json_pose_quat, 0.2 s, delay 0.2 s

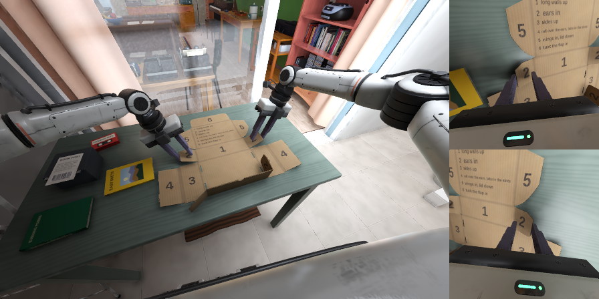R 585 -257 839, -3 30 -95, 11 -95 -30, 41. L 550 63 837, 3 -30 -95, 11 -95 30, 41. Base. Head -12 49. Camera 147 -16 1296, 65 -14 -75, -21 -98 0
{"right": {"position": [0.585, -0.257, 0.839], "rotation": [0.152, -0.987, -0.057, 0.008], "gripper": 0.041}, "left": {"position": [0.550, 0.063, 0.837], "rotation": [0.154, 0.987, 0.056, 0.008], "gripper": 0.041}, "base": [0.000, 0.000, 0.000], "head": [-0.209, 0.849]}

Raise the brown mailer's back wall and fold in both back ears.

{"right": {"position": [0.579, -0.206, 0.861], "rotation": [0.157, -0.986, -0.056, 0.010], "gripper": 0.040}, "left": {"position": [0.555, 0.010, 0.861], "rotation": [0.157, 0.986, 0.055, 0.009], "gripper": 0.040}, "head": [-0.211, 0.849]}
